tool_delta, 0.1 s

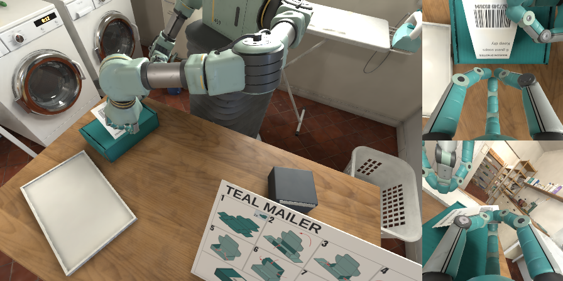R -299 503 504, -55 -10 -83, -81 -15 56, 0, tips 0 -5 146, 5 3 146, -6 4 146. L -240 513 417, -27 94 21, 17 -17 97, 6, tips 0 11 147, 9 -5 147, -9 -5 146. Base. Camera 1466, 4 81 58, 100 -5 0

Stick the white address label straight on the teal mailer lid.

R493504499501498484533t500524483i471483473m529482473 L501500505500500500501t500500500i500500500m500500501 B500500500
